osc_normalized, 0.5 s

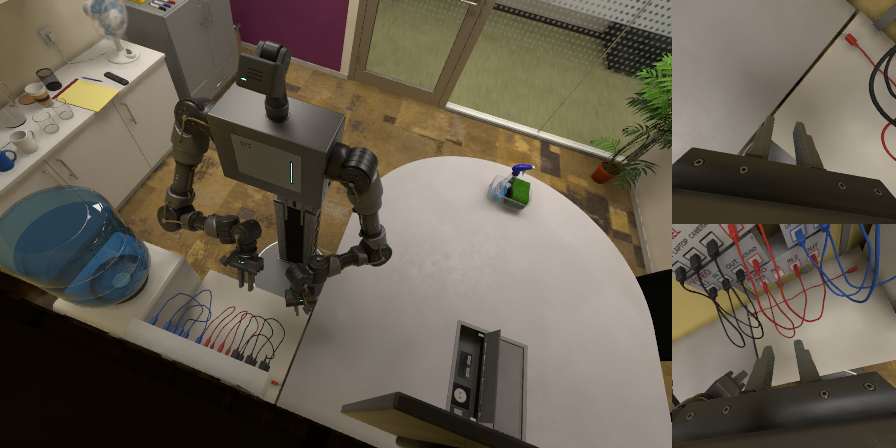R 396 13 1036, 56 16 -82, -9 -97 -24, 29. L 374 219 901, 25 19 -95, 45 -89 -6, 28. Base. Camera 702 331 2128, -52 -8 -85, -33 94 11

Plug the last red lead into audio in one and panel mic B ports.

[-0.098, -0.549, -0.462, -0.064, 0.115, -0.466, 1.00, 0.041, -0.077, -0.095, 0.117, -0.078, 0.128, 1.00, 0.000, 0.000, 0.000]
